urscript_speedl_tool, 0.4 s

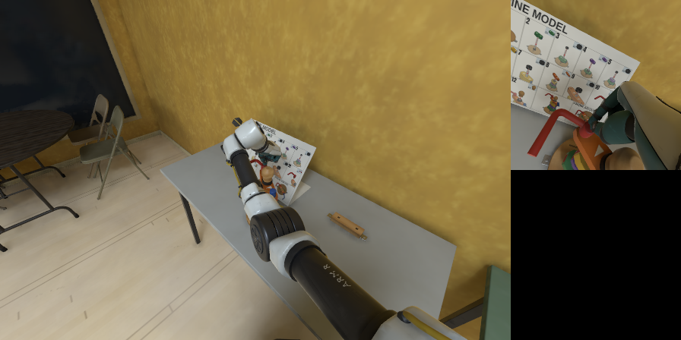R 39 474 645, -11 98 17, 79 -2 61, 0, tips 11 46 122, 17 52 125, 6 45 63, -10 43 56, -22 42 51. Base. Camera 722, 0 62 78, 100 0 0

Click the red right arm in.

speedl(in_tool([0.011, 0.002, -0.046, 0.00, 0.00, 0.00]), a=5)
rq_move(254)
set_thumb([-0.002, -0.003, 0.005])
set_index([-0.003, 0.002, 0.004])
set_middle([0.000, 0.000, 0.000])
set_ring([0.000, 0.000, 0.000])
set_little([0.000, 0.000, 0.000])
set_base([0.000, 0.000, 0.000])
